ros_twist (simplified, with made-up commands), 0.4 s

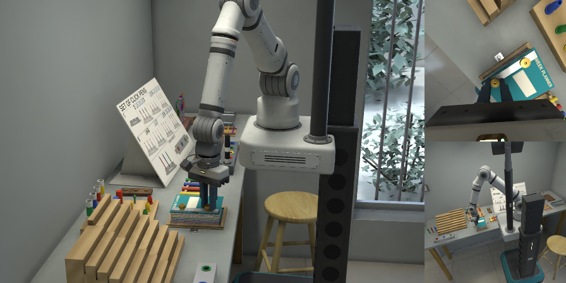R 220 430 848, 0 -1 -100, 89 -46 0, 19. Base. Camera -53 1874 1531, 17 -93 -32, -98 -18 0

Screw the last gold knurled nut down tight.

twist: {linear: {x: -0.002, y: 0.001, z: 0.000}, angular: {x: 0.01, y: 0.00, z: -1.95}}
gripper: {position: 0.000}
cmd_vel: {linear: {x: 0.000, y: 0.000}, angular: {z: 0.000}}
